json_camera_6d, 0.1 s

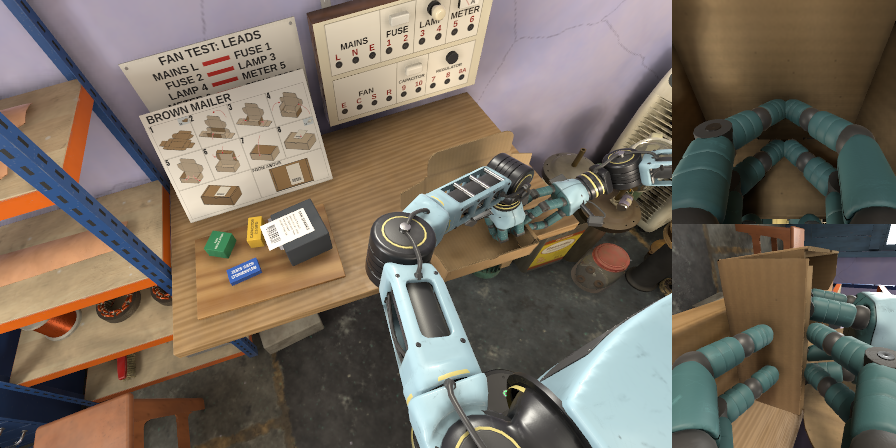R 431 -14 828, -84 47 26, -47 -41 -78, 23, tips 18 -15 128, 19 24 131, -19 24 131, -19 -12 128. L 395 15 854, 33 48 81, -27 -78 57, 0, tips 19 6 131, 19 -5 130, -19 -5 131, -19 6 131. Base. Camera 1559, -12 -56 -82
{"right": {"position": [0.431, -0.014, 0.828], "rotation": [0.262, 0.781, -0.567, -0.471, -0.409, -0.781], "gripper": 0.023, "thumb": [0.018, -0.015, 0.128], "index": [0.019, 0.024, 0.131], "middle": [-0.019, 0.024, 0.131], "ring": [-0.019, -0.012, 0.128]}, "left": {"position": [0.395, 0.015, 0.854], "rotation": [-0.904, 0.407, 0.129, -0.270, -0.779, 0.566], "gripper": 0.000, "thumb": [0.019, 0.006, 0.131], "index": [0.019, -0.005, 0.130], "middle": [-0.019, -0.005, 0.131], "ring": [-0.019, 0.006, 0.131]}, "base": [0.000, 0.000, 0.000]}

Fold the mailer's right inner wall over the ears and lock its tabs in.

{"right": {"position": [0.429, -0.008, 0.834], "rotation": [0.264, 0.778, -0.570, -0.483, -0.405, -0.776], "gripper": 0.010, "thumb": [0.018, -0.016, 0.128], "index": [0.019, 0.017, 0.130], "middle": [-0.019, 0.017, 0.130], "ring": [-0.019, -0.015, 0.129]}, "left": {"position": [0.396, 0.020, 0.860], "rotation": [-0.901, 0.413, 0.135, -0.269, -0.775, 0.572], "gripper": 0.000, "thumb": [0.019, -0.001, 0.127], "index": [0.019, 0.007, 0.124], "middle": [-0.019, 0.007, 0.125], "ring": [-0.019, -0.007, 0.124]}, "base": [0.000, 0.000, 0.000]}
